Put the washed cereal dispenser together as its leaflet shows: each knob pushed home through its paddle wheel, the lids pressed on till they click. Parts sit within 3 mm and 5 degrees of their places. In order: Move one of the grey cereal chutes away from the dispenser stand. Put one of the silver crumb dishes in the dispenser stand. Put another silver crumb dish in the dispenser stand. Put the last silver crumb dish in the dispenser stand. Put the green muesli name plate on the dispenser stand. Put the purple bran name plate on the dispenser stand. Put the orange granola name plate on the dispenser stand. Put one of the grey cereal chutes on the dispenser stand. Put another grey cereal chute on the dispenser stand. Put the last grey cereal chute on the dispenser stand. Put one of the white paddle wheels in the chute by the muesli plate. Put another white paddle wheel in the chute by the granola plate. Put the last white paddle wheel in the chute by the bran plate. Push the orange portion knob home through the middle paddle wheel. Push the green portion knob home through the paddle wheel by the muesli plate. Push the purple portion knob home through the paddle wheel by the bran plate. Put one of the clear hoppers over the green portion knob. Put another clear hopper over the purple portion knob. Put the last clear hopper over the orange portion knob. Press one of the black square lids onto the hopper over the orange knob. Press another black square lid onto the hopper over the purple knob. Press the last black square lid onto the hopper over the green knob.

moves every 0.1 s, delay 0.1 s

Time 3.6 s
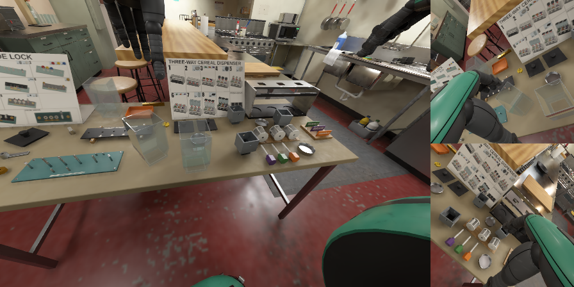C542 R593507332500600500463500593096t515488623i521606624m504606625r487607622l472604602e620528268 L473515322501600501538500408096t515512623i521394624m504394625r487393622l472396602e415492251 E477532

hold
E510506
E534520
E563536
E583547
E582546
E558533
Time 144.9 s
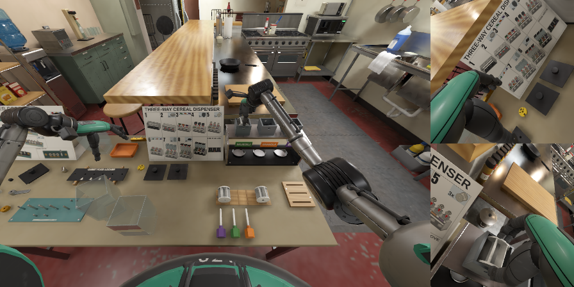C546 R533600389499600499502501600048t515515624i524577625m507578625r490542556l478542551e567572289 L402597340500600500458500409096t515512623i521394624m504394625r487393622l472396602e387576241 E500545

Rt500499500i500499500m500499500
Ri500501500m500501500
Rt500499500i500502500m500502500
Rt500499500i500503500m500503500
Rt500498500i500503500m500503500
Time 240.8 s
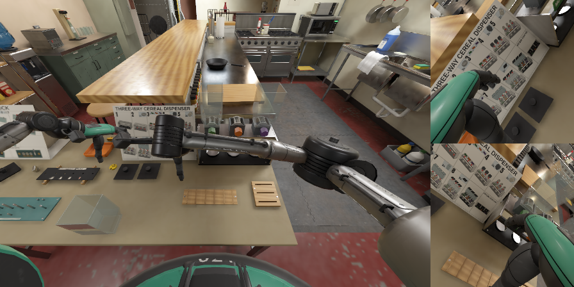C546 R474588320499600500499500600096t515481619i521613621m504613622r487614618l472611598e559561297 L401602343500600499457499410096t515517620i521389621m504389623r488388619l472391599e374550240 E500545

hold
hold
R500499500
B500505500
B500513500
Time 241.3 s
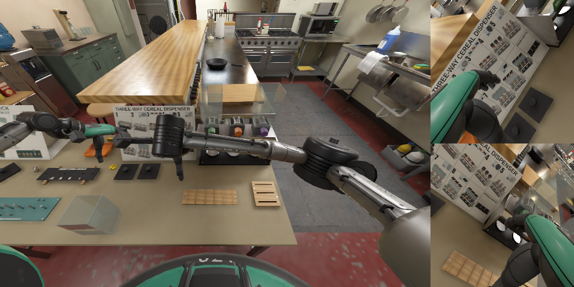C546 R474588320499600499499501600096t515481619i521613621m504613622r487614618l472611598e559561297 L401602343500600499457499410096t515517620i521389621m504389623r488388619l472391599e374550240 E500545

L499500500 B500524500
B501532500
B501540500
B501546500
B500550500
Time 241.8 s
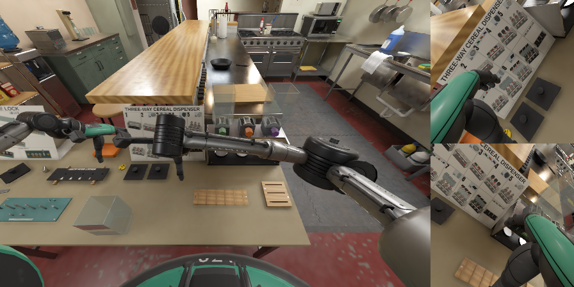C546 R474588320499600499499501600096t515481619i521613621m504613622r487614618l472611598e561561297 L401602343500600499457499410096t515517620i521389621m504389623r488388619l472391599e376550240 E500545

B501551500
B501550500
B501548500
B500543500
B500536500
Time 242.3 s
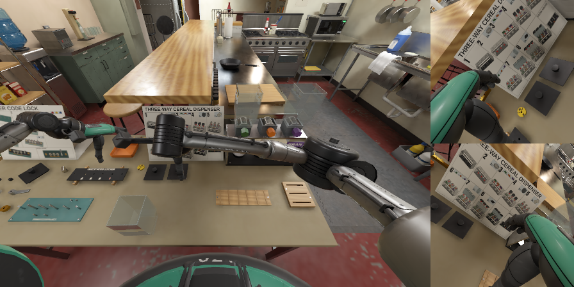C546 R474588320499600499499501600096t515481619i521613621m504613622r487614618l472611598e561561297 L402602343500600499457499410096t515517620i521389621m504389623r488388619l472391599e377550240 E500545

B500527500
B500518500
hold
hold
hold
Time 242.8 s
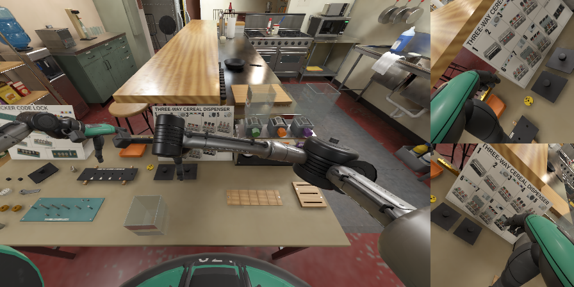C546 R475588320499600499499501600096t515481619i521613621m504613622r487614618l472611598e559561297 L402602343500600499457500410096t515517620i521389621m504389623r488388619l472391599e375550240 E500545

R488507487e487498501
R470515473e473502500
R461520466e464506496
R462520466
R464519466500499500500
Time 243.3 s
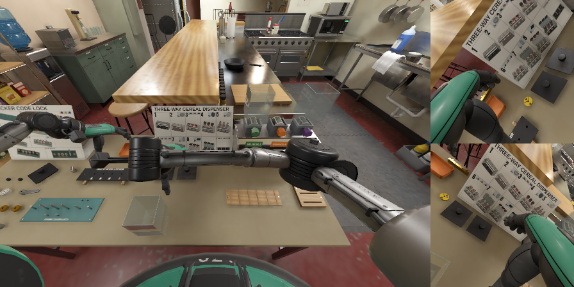C546 R463594310499600499499501600096t515481619i521613621m504613622r487614618l472611598e550562296 L402602343500600499457499410096t515517620i521389621m504389623r488388619l472391599e374550240 E500545

R465519466
R466519467
R467520470
R475523477
R484524485e487506491
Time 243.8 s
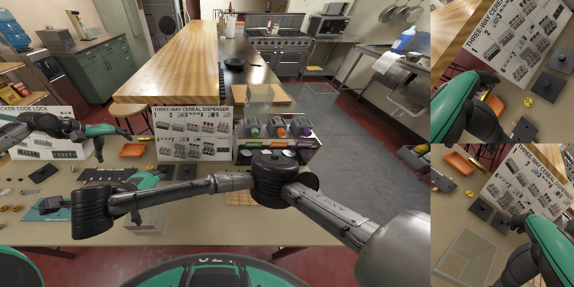C546 R445605293500600499498501600096t515481619i521613621m504613622r487614618l472611598e531567289 L401602343500600499457499410096t515517620i521389621m504389623r488388619l472391599e374550240 E500545

R493516493
hold
R501500500
hold
R499501500
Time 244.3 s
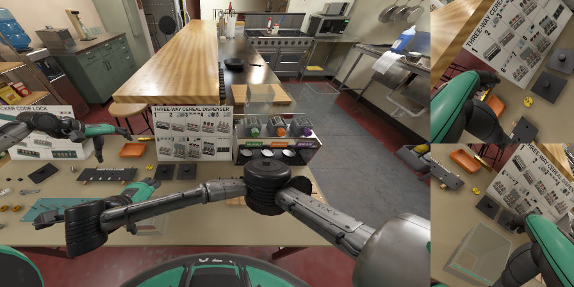C546 R443610290499600499498501600096t515481619i521613621m504613622r487614618l472611598e527568287 L401602343500600499457499410096t515517620i521389621m504389623r488388619l472391599e374550240 E500545

R494505500
R490509501500499501500e494507492
R492515501e497514488
R497519500e501518487
R501522500500500500500e503519486
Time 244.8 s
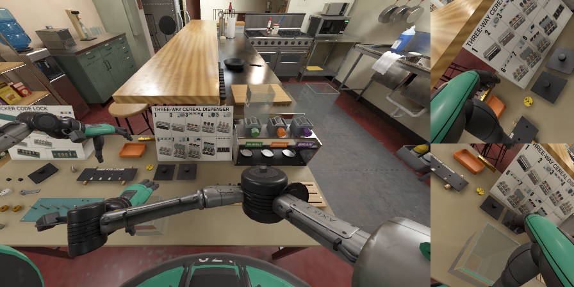C546 R440615291499600499497501600096t515481619i521613621m504613622r487614618l472611598e526571284 L402602343500600499457499410096t515517620i521389621m504389623r488388619l472391599e374550240 E500545

R501521500e503518487
R501513500e502511491
hold
hold
Rt500503502i500495503m500497502r500498502l500498501
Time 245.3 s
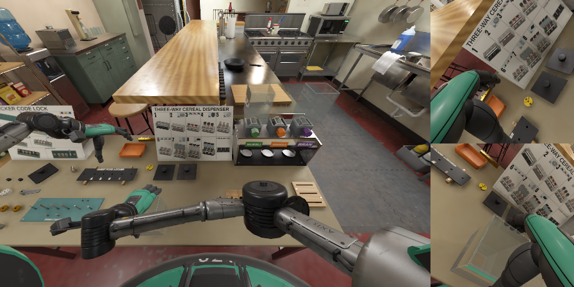C546 R440622291499600499497501600096t515481619i521613621m504613622r487614618l472611598e527578279 L402602343500600500457499410096t515517620i521389621m504389623r488388619l472391599e374550240 E500545

Rt500508505i500490505m500491504r500492504l500493505
Rt500512505i500485504m500487503r500487503l500491506
Rt500512503i500498500m500488501r500487502l500491506
Rt500501500i500502499m500489500r500489500l500492505
Rt500514504i500495503m500497501r500498500l500501500
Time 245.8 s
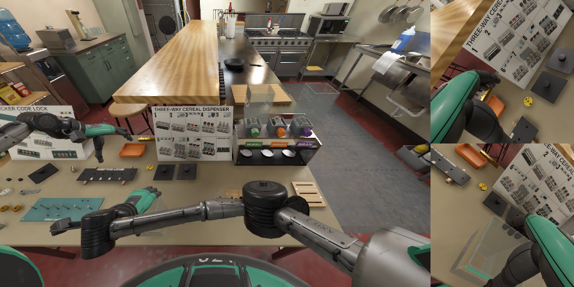C546 R440622291499600499497501600096t515489623i521605623m504600625r487600621l472601604e527578279 L401602343500600499457499410096t515517620i521389621m504389623r488388619l472391599e374550240 E500545

Rt499528505i499486505m500494501r501497501l500499501
Rt500543505i499480505m500492501r501500500l500498501
Rt500542504r501495501l501498501
Ri499477505l501500500
Rt499539503i499476505m501490500r500494501l501499501
Rt499537503
hold
R500500501i500480505l500502499
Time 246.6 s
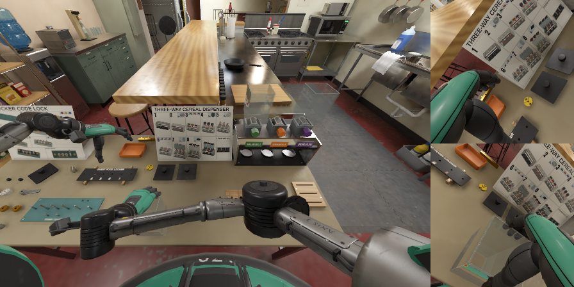C546 R440621291498600499497501600096t516491624i521605624m504599626r487599622l472601604e526578279 L401602344500600500457499410096t515517620i521389621m504389623r488388619l472391599e374550240 E500545

R500489501
R502477502
R509469505i499475506l500499501
R520468510499500500500
R531472516499500499500e526489521
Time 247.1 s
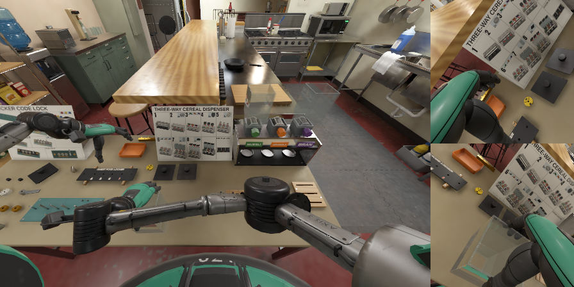C546 R442613292498600499497501600096t515491624i522608623m504599626r487599622l472602604e528576281 L402602343500600499457499410096t515517620i521389621m504389623r488388619l472391599e374550240 E500545

R539476520499500499500i499477505l500502499e534478530
R543479522499500499500e540469533
R543479523e542469528
R543479522499500499500m500492500r500496500l500499501e541478518
R543479522498500498500e542479513
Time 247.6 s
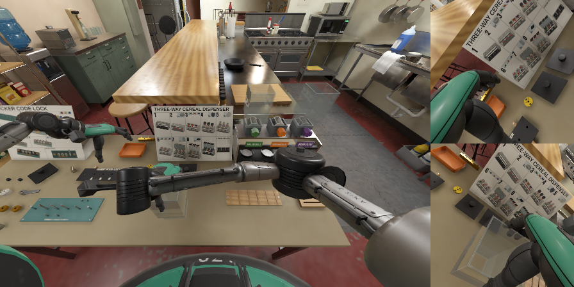C546 R462601302499600498497502600096t514489623i522608623m504598626r487598622l472604603e545566293 L401602343500600499457499410096t515517620i521389621m504389623r488388619l472391599e374550240 E500545

R543479522e543468513
R542478522499501499500t501538504r500495501l500501499e544464511
R543479522499501499500e543473504
R543479522498500499500e543483497
R543479522t502539504i498476506r500496500l500503498e542488492
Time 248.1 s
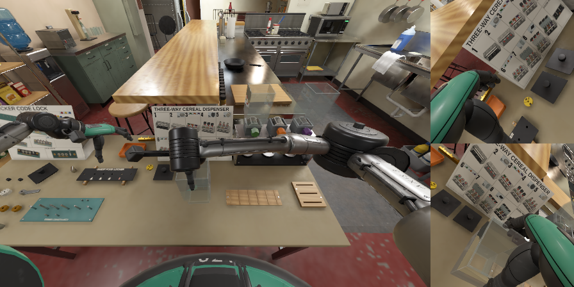C546 R484591313501600495497505600096t514488623i522608623m504598626r487598622l472603603e567552299 L402602343500600499457499410096t515517620i521389621m504389623r488388619l472391599e374550240 E500545

R542479522499500499500e540487490
R542480521e538486488
R542479522499500499500
R542479522499500498500
R542479522499501498500
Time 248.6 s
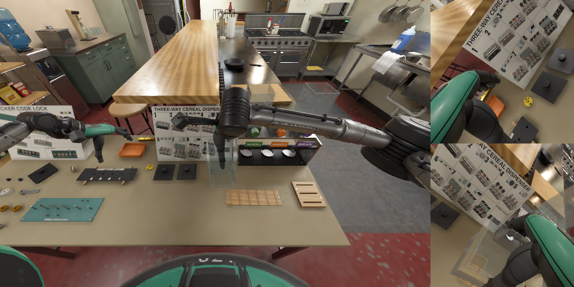C546 R506581325502600493497507600096t515489623i521606624m504598626r487598622l472606601e588546293 L401602343500600499457499410096t515517620i521389621m504389623r488388619l472391599e374550240 E500545

R542479522499501499500
R542479522499500499500
R543480521499500499500
R543479521499500499500
R543479522e521487482
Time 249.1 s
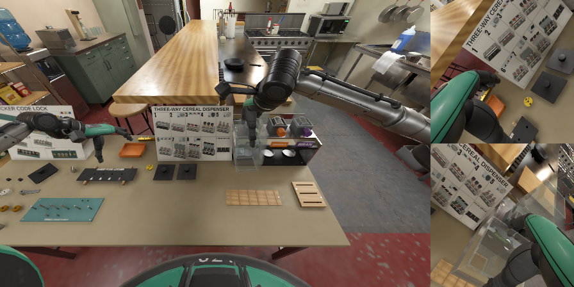C546 R528571336504600491498509600096t515489623i521606624m504598626r487598622l472606601e603541284 L401602343500600499457499410096t515517620i521389621m504389623r488388619l472391599e374550240 E500545

R542479522499501499500
R542479522
R542479522499500499500
R542479522
R542480522499500499500
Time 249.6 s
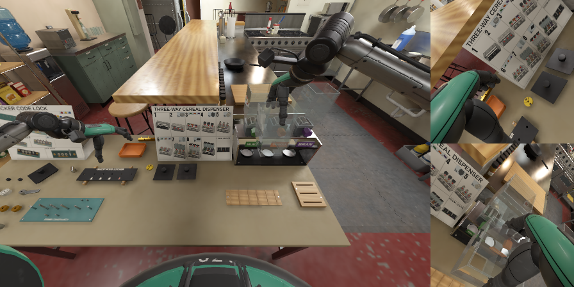C546 R549561347505599489498511599096t515489623i521606624m504598626r487598622l472606601e611536276 L401602343500600499457499410096t515517620i521389621m504389623r488388619l472391599e374550240 E500545

R542479522
R541480523500501499500
R536482528500500499500
R528487534500500499500
R516493541500500499500
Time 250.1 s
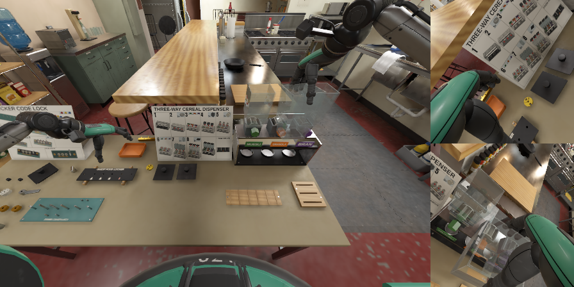C546 R569551360506599488498512599096t515489623i521606624m504598626r487598622l472606601e612533275 L401602343500600500457499410096t515517620i521389621m504389623r488388619l472391599e374550240 E500545

R506499545
R500501547
R499502547t502538504m501492500
R499503545
R499506541
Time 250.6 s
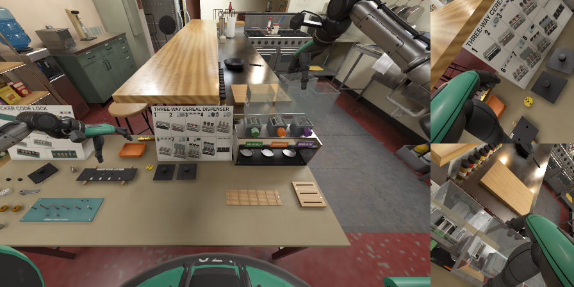C546 R573552383506599487498513599096t515489623i521606624m504598626r487598622l472606601e598530288 L401602343500600499457499410096t515517620i521389621m504389623r488388619l472391599e374550240 E500545

R499514529
R498519517
R499515507
hold
hold
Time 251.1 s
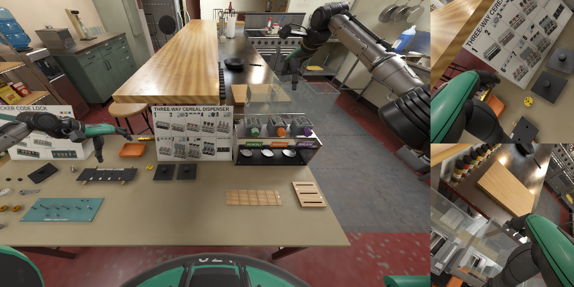C546 R572559394506599487498513599096t515489623i521606624m504598626r487598622l472606601e586529296 L401602343500600499457499410096t515517620i521389621m504389623r488388619l472391599e374550240 E500545

hold
hold
hold
R499499500t500537504i498477505r500496501
R499498500
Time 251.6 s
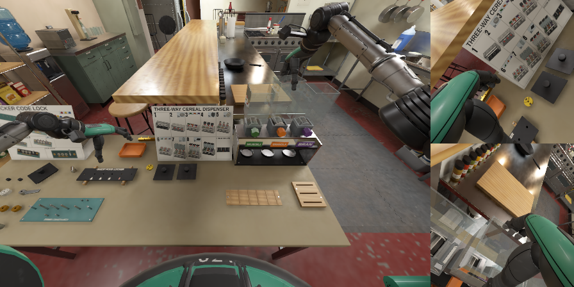C546 R572558394506599488498512599096t515489623i521606624m504598626r487598622l472606601e586529296 L401602343500600499457499410096t515517620i521389621m504389623r488388619l472391599e374550240 E500545

hold
hold
hold
R498504499500499501500
R497508500
R499510500500499501500
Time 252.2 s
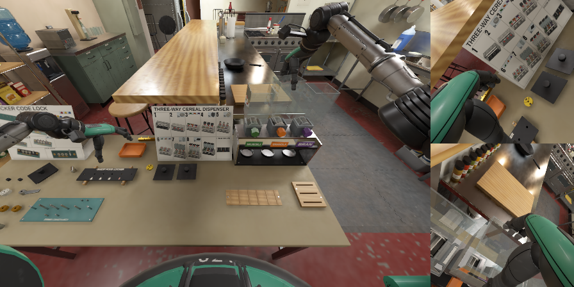C546 R572559394506599488498512599096t515489623i520606624m504598626r487598622l472606601e586530296 L401602343500600499457499410096t515517620i521389621m504389623r488388619l472391599e374550240 E500545

R500508500
R502506498
R503502497
R505501494502501501500
R505501491504500503500
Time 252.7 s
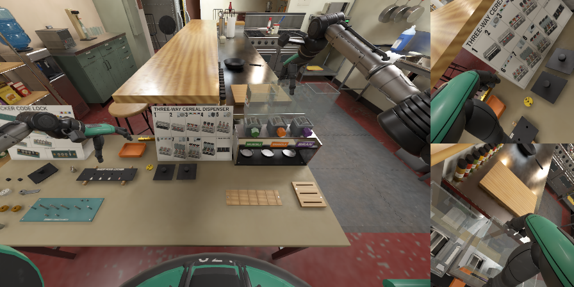C546 R572563394505599488497512599096t515489623i520606624m504598626r487598622l472606601e588532295 L401602343500600499457499410096t515517620i521389621m504389623r488388619l472391599e374550240 E500545

R507502489506500504500e528509481
R507501488507500504500
R505502489506501504500
R503503493504500503500
R501502497502500502500t499537504i500476505r501495501
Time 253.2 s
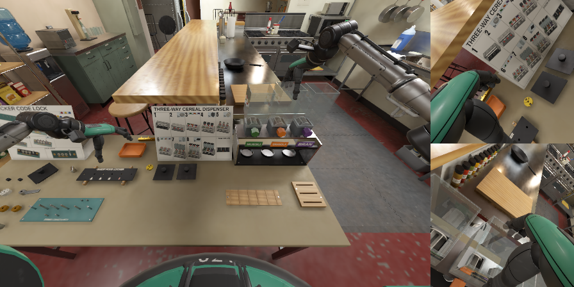C546 R575564389499600498497502600096t515489623i520606624m504598626r487598622l472606601e600537287 L401602343500600499457499410096t515517620i521389621m504389623r488388619l472391599e374550240 E500545

R500500499
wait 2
Rt500527504i499483504m501494500r500497500
Rt500509502i500494502m500498500r500499500
Rt500499500i500501500m500501500r500501500
Rt500499499m500501500r500501500l500502499
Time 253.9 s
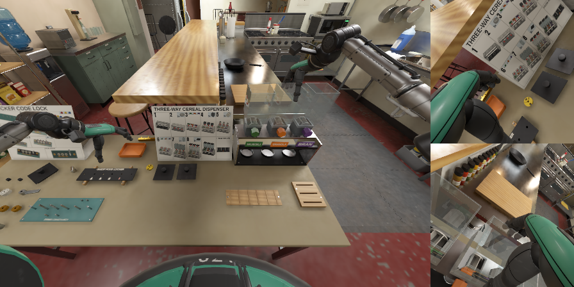C546 R575565389498600500497500600096t514489623i521606624m504599626r487599622l472606601e601538286 L401602343500600499457499410096t515517620i521389621m504389623r488388619l472391599e374550240 E500545

R500499499t500500499i500500499m500502500r500502500l500503498
Rt500501500i500501499m500503500r500503500l500503498
Rt501502500i500505497m500504500r500504500l500503498
Rt501503500i500505496l500501499
Rt501503500i500505496l500499501
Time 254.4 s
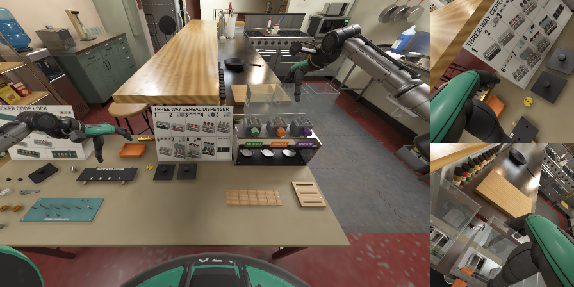C546 R575565389498600500497500600096t514479618i522610622m504602626r487602622l472610598e601538286 L401602343500600499457499410096t515517620i521389621m504389623r488388619l472391599e374550240 E500545

Rt500501499i500500498l500498501
Rt500498498i500497501l500498501
Rt500498498i500496503m500501500r500501500
Rt502501501i500498502m500507497r500507497l500501500
Rt500504503r500507497
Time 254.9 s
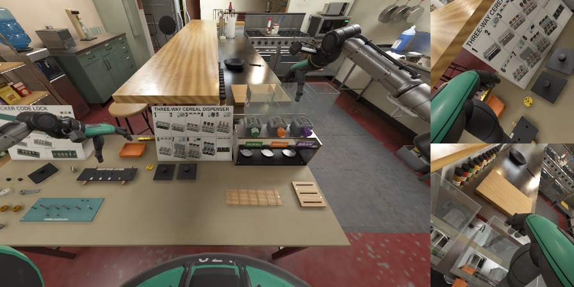C546 R575565389498600500497500600096t514479617i521611621m504604626r487604622l472608599e601538286 L401602343500600499457499410096t515517620i521389621m504389623r488388619l472391599e374550240 E500545

hold
Rt502501501r500502499
hold
R500500500t500499500
hold
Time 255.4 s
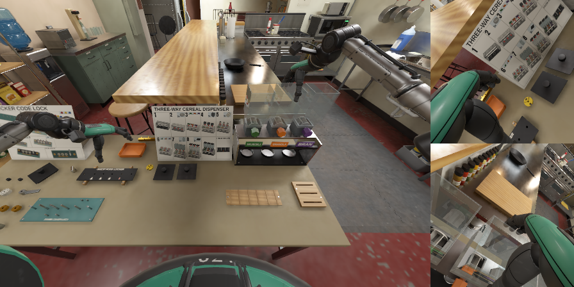C546 R575565389498600500497500600096t517483620i521610622m504611623r487611619l472609599e601538286 L401602343500600499457499410096t515517620i521389621m504389623r488388619l472391599e374550240 E500545

hold
R500487500
R500475500
R500468500
R500472499
R500481500l499500500
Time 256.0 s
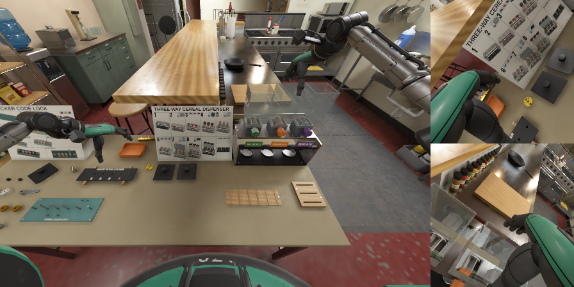C546 R575557389498600500497500600096t515482620i521610622m504611623r487611619l472609599e600535287 L401602343500600499457499410096t515517620i521389621m504389623r488388619l472391599e374550240 E500545

R500492500
Rl500501499
Rl500502498
hold
Rl499504498
Rl499503498
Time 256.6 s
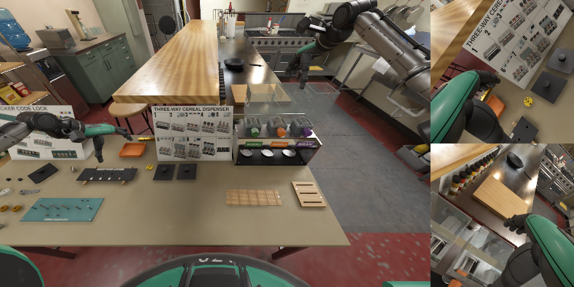C546 R575553389498600500497500600096t515482620i521610622m504611623r487611619l473607600e599533288 L401602343500600499457499410096t515517620i521389621m504389623r488388619l472391599e374550240 E500545

Rt500502501i500499501r500492502l499501499
Rt500503502i501497502m501498501r500460498l501481508
Rt500505502i502496502m502496502r502434473l505446502
Rt500504502i502496502m502496502r503445452l507434474
Rr502474454l505456454
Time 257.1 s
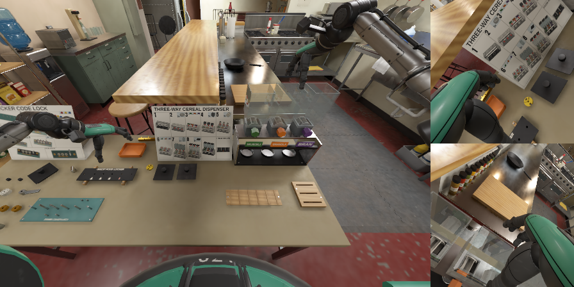C546 R575553389498600500497500600096t515485622i523608623m505609624r487566614l474583607e599533288 L401602343500600499457499410096t515517620i521389621m504389623r488388619l472391599e374550240 E500545

Rr501495479l502487464
Rl501499487
Rr500500498l501500498
R488498500500499500500t500510501i500494501m500494500r500501496l500500497
R466495500500498500500t500515501i500489501m500489500
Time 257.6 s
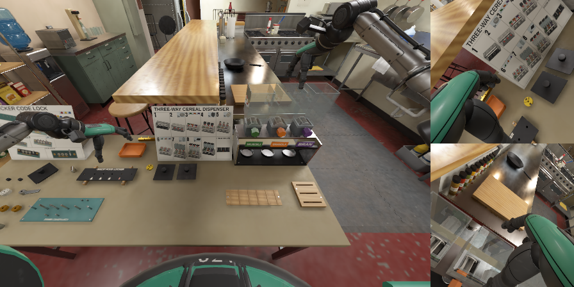C546 R575553389498600500497500600096t515488623i524605625m506607625r490540570l479539563e599533288 L401602343500600499457499410096t515517620i521389621m504389623r488388619l472391599e374550240 E500545

R448492501500497500500t500515501i500490500m500488500l500500498
R442492501500496500500t500512500i500494499m500488500r500500499e479494514
R442492501500496500500t500513500i500492499m500488500e477492514
R443492500500496500500t500513500i500490500m500488500
R444493500500496500500t500506500i500489500m500488500
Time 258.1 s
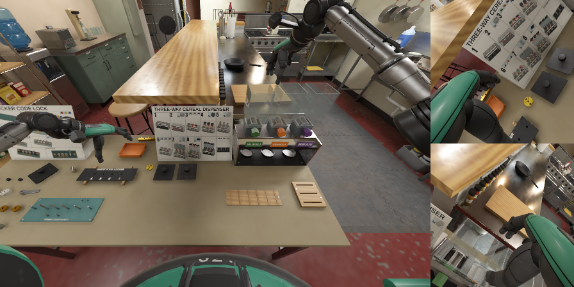C546 R552550389498600500492500600065t515509624i523590626m506588625r490540566l479539560e591531293 L402602343500600499457499410096t515517620i521389621m504389623r488388619l472391599e374550240 E500545

R445495500500496500500t500503500i500489500m500490500
R445501498500496500500t500502500i500496500m500495500
R446511494500496500500i500495500m500497500
R451523490501496500500t500499500i500499500m500499500e484509506
R458533487501496500500t500508499i500494499m500495499r500500499l500500499e492515502
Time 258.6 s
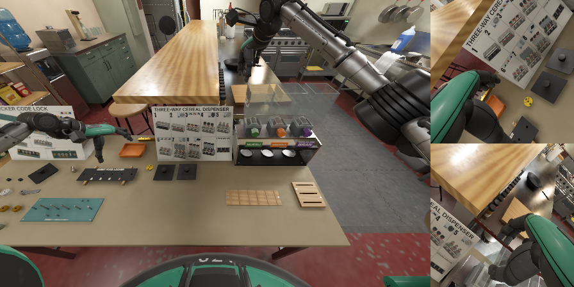C546 R524550388498600499485500599044t515517624i523577626m506575625r490540566l479539560e576530300 L402602343500600499457499410096t515517620i521389621m504389623r488388619l472391599e374550240 E500545

R466541484500496500500t500502500i500499500m501500500r500500499l501500500e496519501
R470544483500496500500t500507499i500496499m500497499l500500499e498522499
R473547482500497500500t500498500i500502500m500502500r500500501l500500501e498523499
R472547482500497500500e497522498
R472547483500496500500m500502501
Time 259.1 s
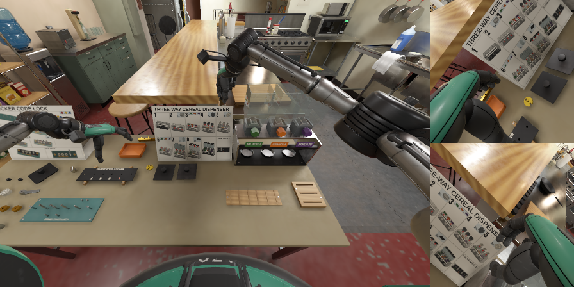C546 R505570381499600500479500598035t515522624i523572625m506572625r490540566l479539559e573539300 L401602343500600499457499410096t515517620i521389621m504389623r488388619l472391599e374550240 E500545

R472547483500496500500
R473547482499496500500
R473547482500496500500
R473547483500497500500
R472546483500497501500e485519497
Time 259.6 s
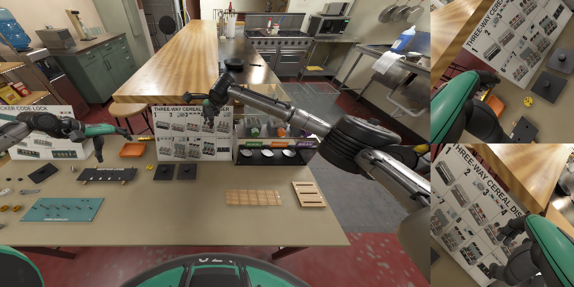C546 R491594372499600500472500596040t515519624i523575625m506574625r490540567l478539560e569551299 L401602343500600499457499410096t515517620i521389621m504389623r488388619l472391599e374550240 E500545

R472547482500496501500e484518496
R473547482500496500500e482518495
R473547483500497500500
R472546483500497500500
R473546483500496500500
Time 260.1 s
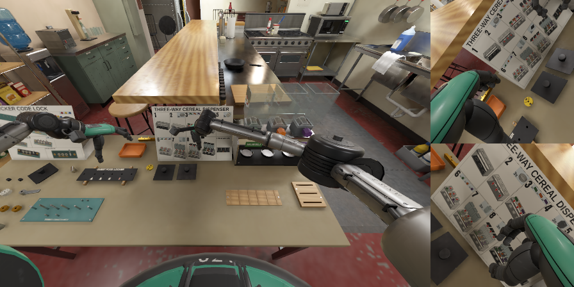C546 R477618363499600499466501594040t515519624i523575625m506574625r490540567l478539560e560561297 L401602343500600499457499410096t515517620i521389621m504389623r488388619l472391599e374550240 E500545

R474546483501496500500
R478544486501497500500
R485540490
R492529495e484507494
R498514498e494502498
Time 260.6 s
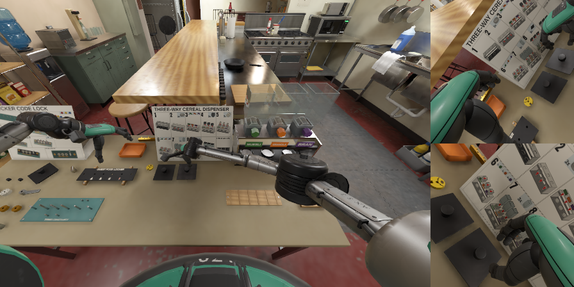C546 R465641355499600499461501592040t515519624i523575625m506574625r490540567l478539560e547570291 L402602343500600499457499410096t515517620i521389621m504389623r488388619l472391599e374550240 E500545

R500502500
hold
hold
R495506500500499500500
R490512500
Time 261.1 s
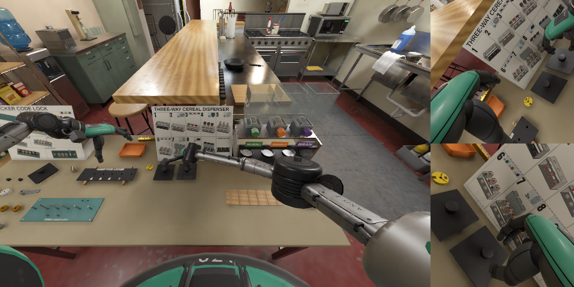C546 R464645355499600499461500592040t515519624i523575625m506574625r490540567l478539560e545571291 L401602343500600499457499410096t515517620i521389621m504389623r488388619l472391599e374550240 E500545

R491515499
R497515500
R500517500
R501516500
R500509500500500500500
